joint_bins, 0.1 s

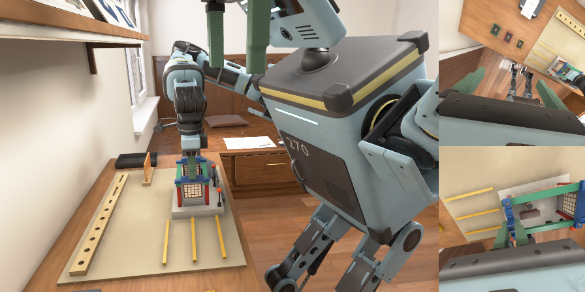R joints 145 34 -114 123 -75 72 96, 403 -132 139, 0 0 -100, -25 -97 0, 13. L joints 166 38 -96 86 -53 115 -126, 438 229 460, 0 0 -100, 0 -100 0, 110. Torso joints 387. Base. Camera 592 573 478, -34 -88 -34, -93 37 -2

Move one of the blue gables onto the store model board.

129 129 129 128 130 130 127 0 128 128 128 128 128 128 128 255 128 128 128 128
